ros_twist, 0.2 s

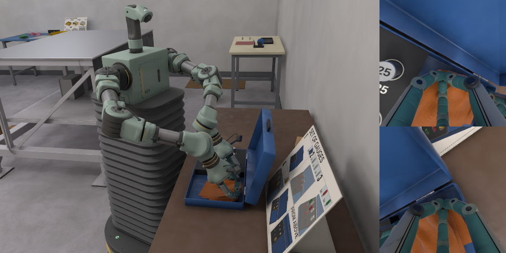R 659 -262 43, 43 28 -86, -51 -72 -48, 0, tips 0 -6 147, 5 4 146, -10 6 147. L 606 -150 43, 50 9 -86, 86 -16 48, 1, tips 0 8 146, 6 0 147, -10 -6 147. Base. Camera 1071 -1143 735, -51 76 -40, 84 54 -4

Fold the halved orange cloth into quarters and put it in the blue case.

right_twist: {linear: {x: 0.000, y: 0.000, z: 0.000}, angular: {x: 0.00, y: 0.00, z: 0.00}}
right_gripper: {position: 0.011}
right_thumb: {thumb_x: 0.000, thumb_y: 0.000, thumb_z: 0.000}
right_index: {index_x: 0.000, index_y: 0.000, index_z: 0.000}
right_middle: {middle_x: 0.000, middle_y: 0.000, middle_z: 0.000}
left_twist: {linear: {x: 0.000, y: 0.000, z: 0.000}, angular: {x: 0.00, y: 0.00, z: 0.00}}
left_gripper: {position: 0.011}
left_thumb: {thumb_x: 0.000, thumb_y: 0.000, thumb_z: 0.000}
left_index: {index_x: 0.000, index_y: 0.000, index_z: 0.000}
left_middle: {middle_x: 0.000, middle_y: 0.000, middle_z: 0.000}
cmd_vel: {linear: {x: 0.000, y: 0.000}, angular: {z: 0.00}}
